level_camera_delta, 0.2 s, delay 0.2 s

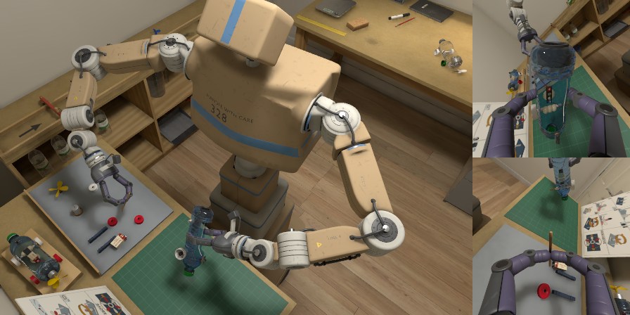R -349 974 566, 56 54 -63, -41 -49 -77, 0, tips 0 -9 130, 0 6 130. L -109 925 438, -76 46 45, 64 61 47, 45, tips 0 33 145, 0 -29 146. Base. Camera 1087, 0 79 61, 100 0 0

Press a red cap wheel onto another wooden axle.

R524517490527532443500t500503498i500495497 L500500500500500500485t500485496i500523493 B500500500
